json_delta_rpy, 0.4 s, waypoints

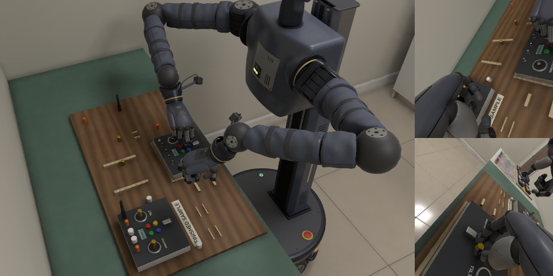R 393 -17 57, 7 10 -99, 0 100 10, 3, tips 16 37 124, 24 57 126, 6 53 125, -10 43 56, -22 42 51. L 454 214 138, 0 0 -100, -81 59 0, 15, tips 17 -25 106, 17 -68 108, 6 -44 74, -10 -40 66, -21 -39 60. Base. Camera 764 894 1018, -32 -64 -69, -90 44 1

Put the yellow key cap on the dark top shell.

{"right": {"position": {"x": 2.6, "y": 2.8, "z": -2.2}, "rotation": {"roll": -4.3, "pitch": 4.5, "yaw": -0.2}, "grip": 0.00, "thumb": {"thumb_x": 0.9, "thumb_y": 10.4, "thumb_z": -3.3}, "index": {"index_x": -2.0, "index_y": -8.0, "index_z": -3.0}, "middle": {"middle_x": 0.0, "middle_y": -2.6, "middle_z": -1.2}, "ring": {"ring_x": -0.4, "ring_y": -0.4, "ring_z": -0.5}, "little": {"little_x": 0.6, "little_y": -0.5, "little_z": 0.4}}, "left": {"position": {"x": 0.3, "y": 0.2, "z": -0.3}, "thumb": {"thumb_x": 0.1, "thumb_y": 0.1, "thumb_z": 0.0}, "index": {"index_x": 0.2, "index_y": 0.8, "index_z": -0.1}, "middle": {"middle_x": 0.0, "middle_y": -0.3, "middle_z": -0.2}, "ring": {"ring_x": -0.1, "ring_y": 0.0, "ring_z": -0.1}, "little": {"little_x": 0.3, "little_y": 0.0, "little_z": 0.1}}}
